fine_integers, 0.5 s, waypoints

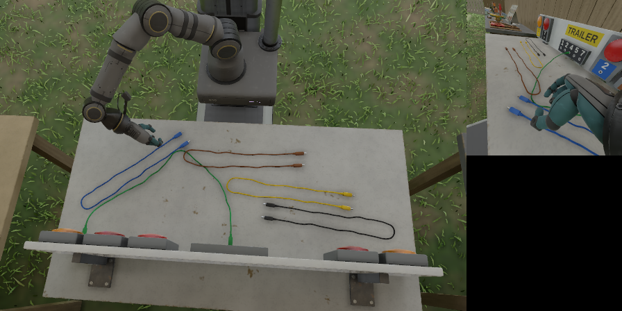R 366 -201 87, -34 41 -85, 76 64 0, 16, tips 14 20 90, 14 59 92, 5 37 63. Base. Camera 788 113 1120, -33 -6 -94, -7 100 -4
36590,-20096,8698,-11016,-23749,-3222,1573,1400,1956,9042,1409,5913,9174,499,3664,6254,0,0,0

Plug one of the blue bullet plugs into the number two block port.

33578,-16328,2738,-11015,-23749,-3225,1575,1358,1946,9071,1473,5907,9170,500,3715,6218,-3,5,0
